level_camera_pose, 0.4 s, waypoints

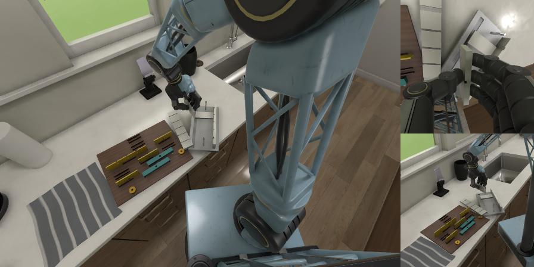R -53 573 545, 23 96 17, 84 -29 46, 4, tips 0 -17 175, 30 11 177, 0 11 177, -30 11 177. Camera 1677, 0 83 56, 100 0 0
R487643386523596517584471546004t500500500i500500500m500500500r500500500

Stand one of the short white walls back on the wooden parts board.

R463644379523593529553463576000t500525487i500488495m500486494r500488495
